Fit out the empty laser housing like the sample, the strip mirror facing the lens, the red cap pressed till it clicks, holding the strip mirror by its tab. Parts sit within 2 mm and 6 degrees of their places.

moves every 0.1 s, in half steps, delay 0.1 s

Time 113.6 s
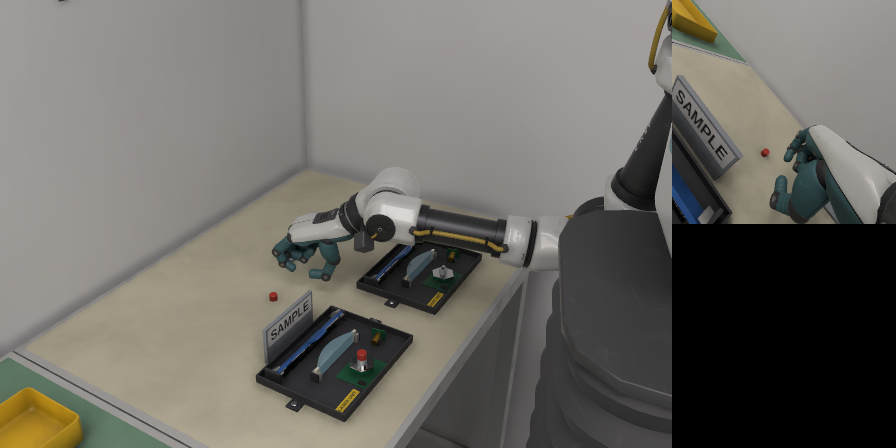C529 R480658491481598510404479519011t518528606i518565608m506543574r490540566l478539560e582614448

R458506493490484478500
R467510492492488485500
R475510492495492490500
R485510495497494495500
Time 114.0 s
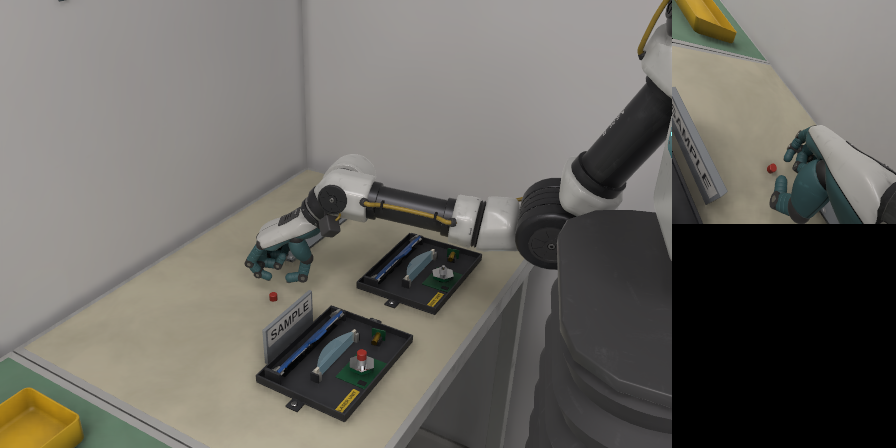C529 R473660490494600502401493510011t518528606i518565608m506543574r490540566l478539560e570610450

R490508497
R499506497500498500500
R501502498
hold
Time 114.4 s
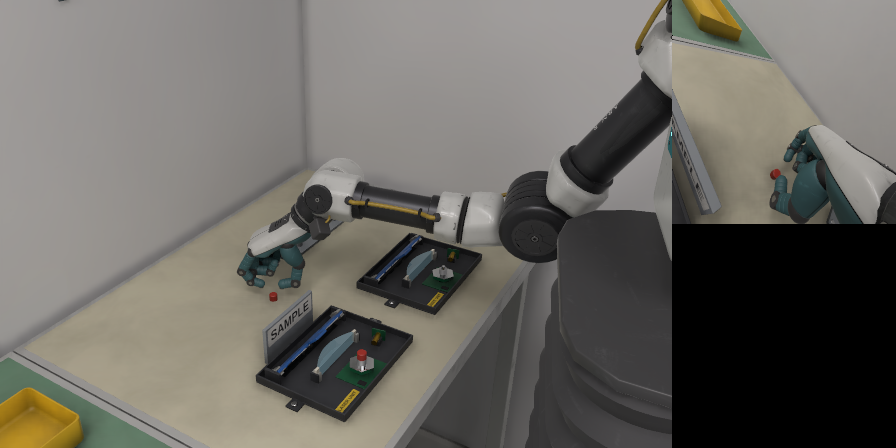C529 R471663490496600500400496507011t518528606i518565608m506543574r490540566l478539560e566608451

hold
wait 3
R505496497
hold
R503496497
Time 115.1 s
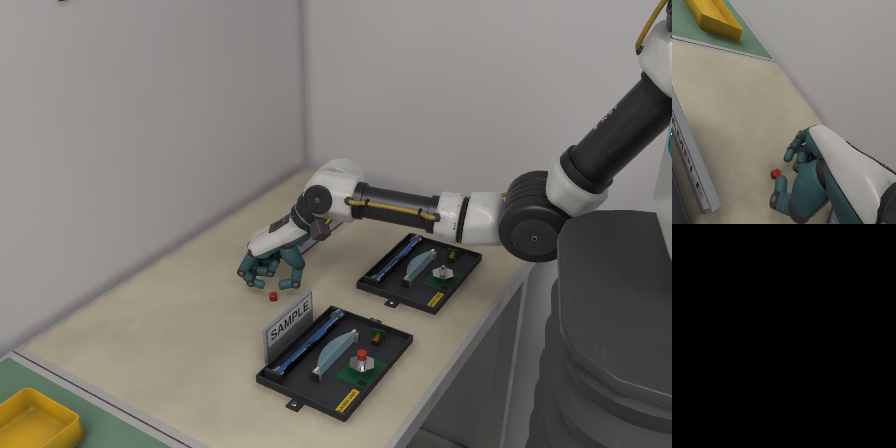C529 R471663490496600500400496507011t518528606i518565608m506543574r490540566l478539560e566608451

hold
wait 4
R501498498
R501502498
R500508500
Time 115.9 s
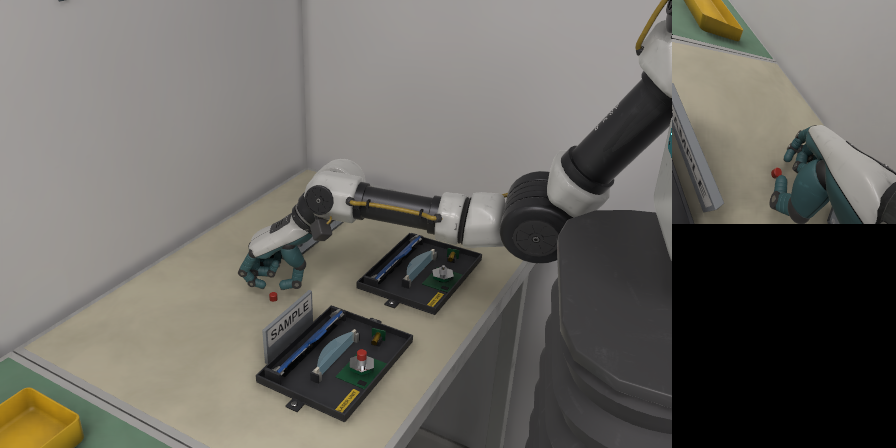C529 R471663490496600500400496507011t518528606i518565608m506543574r490540566l478539560e566608451

R500512500
R500514500
R501514498
R503512497
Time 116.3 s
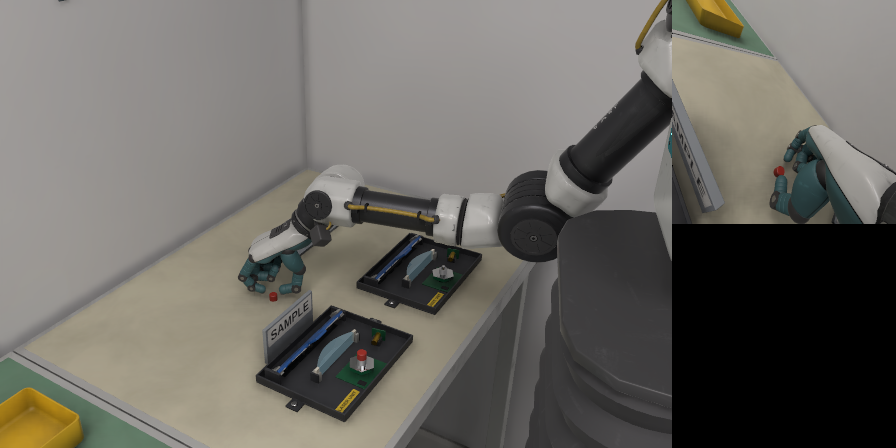C529 R471667490496600500400496507011t518528606i518565608m506543574r490540566l478539560e565608451

R501508496
R503506499
R501502498
hold
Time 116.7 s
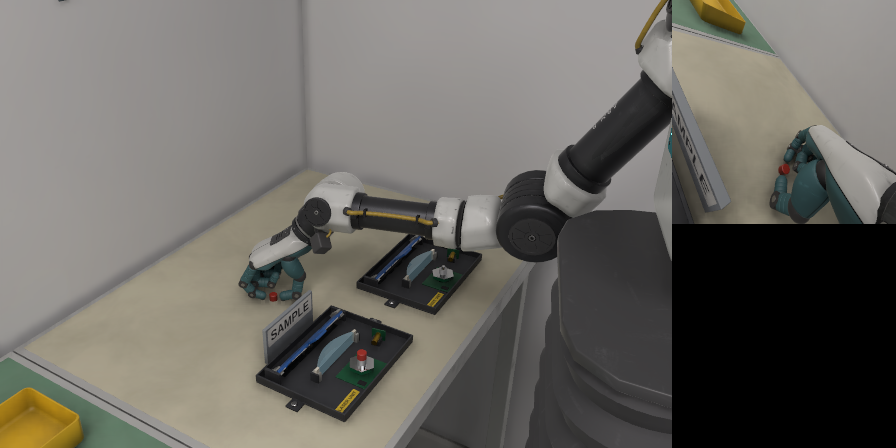C529 R471669490496600500400496507011t518528606i518565608m506543574r490540566l478539560e565608450

hold
Rt500505500i500495500
hold
Ri500495500
Ri501495500
